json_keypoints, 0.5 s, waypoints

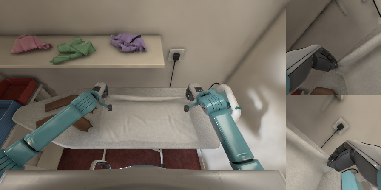R 494 -247 963, 27 -1 -96, 96 0 27, 0, tips 16 35 124, 21 47 124, 4 44 124. L 498 201 964, 27 0 -96, -96 1 -28, 0, tips 16 -47 124, 20 -60 124, 5 -50 125. Base. Head 0 54. Camera 97 0 1527, 58 0 -81, 0 -100 0
{"right": {"points": [461.4, -246.2, 1078.9, 484.6, -246.8, 960.7, 503.9, -246.9, 966.2], "thumb": [15.7, 35.4, 123.6], "index": [21.0, 47.3, 124.1], "middle": [3.7, 43.9, 123.9]}, "left": {"points": [465.1, 201.8, 1079.5, 488.5, 201.5, 961.3, 507.7, 201.3, 966.8], "thumb": [16.1, -46.6, 123.7], "index": [20.2, -59.8, 124.2], "middle": [4.7, -50.0, 125.1]}, "base": [0.0, 0.0, 0.000], "head": [-0.001, 0.950]}

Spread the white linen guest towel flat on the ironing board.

{"right": {"points": [404.1, -247.0, 1088.2, 440.1, -246.6, 973.3, 458.7, -246.6, 980.9], "thumb": [18.5, 64.3, 110.5], "index": [19.5, 30.9, 115.6], "middle": [4.9, 36.6, 119.6]}, "left": {"points": [406.2, 202.2, 1088.8, 442.0, 201.9, 973.8, 460.8, 201.7, 981.5], "thumb": [18.9, -74.7, 108.7], "index": [19.8, -43.7, 117.9], "middle": [5.0, -39.6, 119.5]}}
